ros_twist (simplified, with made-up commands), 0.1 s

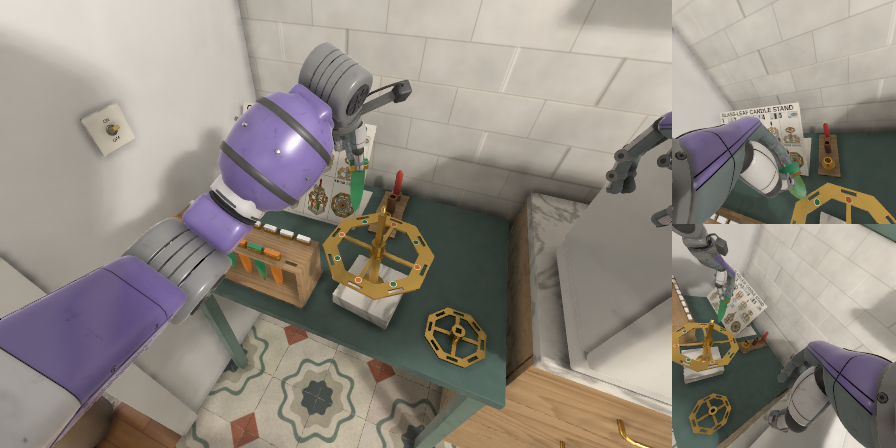R 440 -301 1172, -1 0 -100, 97 25 -1, 41, tips 15 19 124, 24 75 125, 6 75 125, -10 40 66. L 618 42 1072, 7 -22 -97, -95 -31 0, 7, tips 15 -35 124, 23 -58 125, 6 -58 125, -10 -42 56. Base. Camera 123 11 1400, 70 10 -71, 14 -99 0

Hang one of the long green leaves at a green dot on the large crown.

right_twist: {linear: {x: 0.000, y: 0.000, z: 0.000}, angular: {x: 0.00, y: 0.00, z: 0.00}}
right_gripper: {position: 0.041}
right_thumb: {thumb_x: 0.000, thumb_y: 0.000, thumb_z: 0.000}
right_index: {index_x: 0.000, index_y: 0.000, index_z: 0.000}
right_middle: {middle_x: 0.000, middle_y: 0.000, middle_z: 0.000}
right_ring: {ring_x: 0.000, ring_y: 0.000, ring_z: 0.000}
left_twist: {linear: {x: 0.033, y: -0.034, z: -0.045}, angular: {x: 0.03, y: -0.01, z: 0.20}}
left_gripper: {position: 0.000}
left_thumb: {thumb_x: 0.000, thumb_y: 0.000, thumb_z: 0.000}
left_index: {index_x: 0.000, index_y: 0.000, index_z: 0.000}
left_middle: {middle_x: 0.000, middle_y: 0.000, middle_z: 0.000}
left_ring: {ring_x: 0.000, ring_y: 0.000, ring_z: 0.000}
cmd_vel: {linear: {x: 0.000, y: 0.000}, angular: {z: 0.00}}
